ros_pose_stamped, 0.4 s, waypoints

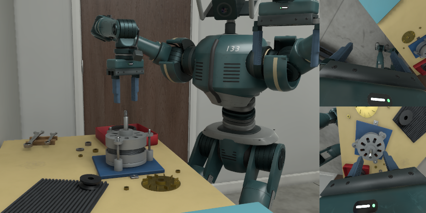R 434 -138 226, 0 0 -100, 99 -14 0, 57. L 455 352 356, 0 0 -100, 0 -100 0, 110. Base. Camera 1206 612 381, -77 -61 -17, -62 78 1
right_pose: {position: {x: 0.4340, y: -0.1383, z: 0.2262}, orientation: {x: 0.754, y: 0.657, z: 0.003, w: 0.000}}
right_gripper: {position: 0.0575}
left_pose: {position: {x: 0.4546, y: 0.3522, z: 0.3563}, orientation: {x: 1.000, y: 0.001, z: 0.000, w: 0.000}}
left_gripper: {position: 0.1100}
base: {forward: 0.0000, left: 0.0000, turn_left: 0.000}

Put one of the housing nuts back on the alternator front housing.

right_pose: {position: {x: 0.5310, y: -0.0446, z: 0.1389}, orientation: {x: 0.691, y: 0.722, z: 0.004, w: 0.000}}
left_pose: {position: {x: 0.4550, y: 0.3522, z: 0.3562}, orientation: {x: 1.000, y: 0.001, z: 0.000, w: 0.000}}
base: {forward: -0.0001, left: 0.0001, turn_left: 0.000}
